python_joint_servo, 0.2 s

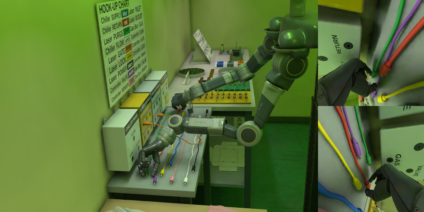R joints 45 50 -90 70 -9 -67 35, 605 -365 20, 5 -71 -70, 100 1 6, 10, tips 15 29 124, 15 64 125, 6 44 75, -10 40 66, -21 39 60. L joints 16 33 -29 59 -39 -63 18, 618 360 14, -6 70 -71, -99 -15 -6, 13, tips 14 -27 124, 15 -66 125, 6 -44 75, -10 -40 66, -21 -39 59. Torso joints 647. Base. Camera 266 1499 730, 23 -91 -34, -97 -21 -8
right.servo_j([0.791, 0.874, -1.572, 1.221, -0.158, -1.163, 0.608])
right.gripper.move(0.010)
right.move_thumb(0.015, 0.029, 0.124)
right.move_index(0.015, 0.064, 0.125)
right.move_middle(0.006, 0.044, 0.075)
right.move_ring(-0.010, 0.040, 0.066)
right.move_little(-0.021, 0.039, 0.060)
left.servo_j([0.279, 0.567, -0.510, 1.034, -0.689, -1.101, 0.315])
left.gripper.move(0.013)
left.move_thumb(0.014, -0.027, 0.124)
left.move_index(0.015, -0.066, 0.125)
left.move_middle(0.006, -0.044, 0.075)
left.move_ring(-0.010, -0.040, 0.066)
left.move_little(-0.021, -0.039, 0.059)
torso.move(0.647)
base.move(0.000, 0.000, 0.000)

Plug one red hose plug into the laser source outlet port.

right.servo_j([0.786, 0.870, -1.572, 1.211, -0.163, -1.157, 0.614])
right.move_thumb(0.015, 0.029, 0.125)
right.move_index(0.015, 0.064, 0.126)
right.move_middle(0.006, 0.044, 0.074)
left.servo_j([0.242, 0.581, -0.512, 1.017, -0.692, -1.126, 0.341])
left.move_thumb(0.015, -0.027, 0.124)
left.move_ring(-0.010, -0.040, 0.067)
left.move_little(-0.022, -0.039, 0.059)
